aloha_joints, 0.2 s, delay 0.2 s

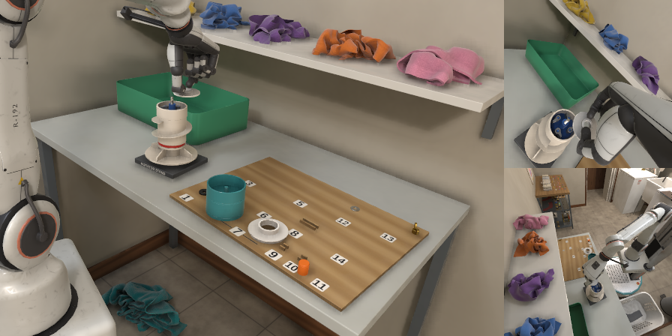R joints -32 1 100 -9 47 -17, 549 345 226, 3 2 -100, 81 58 4, 12, tips 25 43 155, 25 88 157, 9 64 89, -14 61 80, -31 59 72. Torso joints 373. Base. Camera 19 -666 572, 54 71 -44, 82 -57 8
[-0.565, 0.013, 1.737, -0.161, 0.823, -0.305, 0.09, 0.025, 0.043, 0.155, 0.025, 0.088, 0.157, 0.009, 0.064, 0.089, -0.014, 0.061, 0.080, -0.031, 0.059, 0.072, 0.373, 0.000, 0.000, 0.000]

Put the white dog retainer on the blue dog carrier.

[-0.625, 0.008, 1.751, -0.216, 0.811, -0.210, 0.00, 0.025, 0.048, 0.152, 0.026, 0.083, 0.155, 0.009, 0.063, 0.090, -0.014, 0.061, 0.079, -0.030, 0.059, 0.073, 0.373, 0.000, 0.000, 0.000]
